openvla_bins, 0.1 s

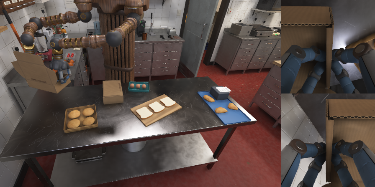R -853 -139 1224, -10 90 42, 51 41 -76, 9, tips 0 -16 178, 15 2 177, 3 13 178, -13 -3 177. L -613 -91 1177, -9 91 41, 86 -14 49, 12, tips 0 18 174, 15 -1 173, 2 -14 173, -15 2 174. Base. Camera 1723, 4 -81 -59

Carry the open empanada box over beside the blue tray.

128 128 128 128 128 128 0 128 128 128 128 128 128 128 128 128 128 128 128 127 128 128 128 128 128 0 128 128 128 127 129 127 128 128 128 128 128 128 127 130 128
